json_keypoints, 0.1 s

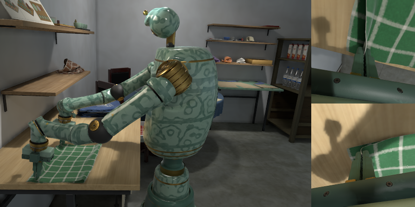R 596 -150 832, 14 2 -99, -99 0 -14, 2. L 588 170 831, 13 0 -99, -99 -1 -13, 2. Base. Camera 142 1064 1397, -4 -96 -26, -100 3 5
{"right": {"points": [579.3, -151.9, 950.3, 607.1, -150.1, 833.1, 585.4, -150.0, 830.0]}, "left": {"points": [572.7, 170.2, 950.2, 577.5, 169.7, 829.8, 599.2, 169.9, 832.7]}, "base": [0.0, 0.0, 0.000]}

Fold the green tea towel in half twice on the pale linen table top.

{"right": {"points": [588.1, -151.6, 947.2, 612.2, -149.7, 829.2, 591.8, -149.6, 826.8]}, "left": {"points": [581.4, 170.5, 947.0, 584.0, 170.2, 826.6, 604.2, 170.4, 828.8]}, "base": [0.2, 0.0, 0.000]}
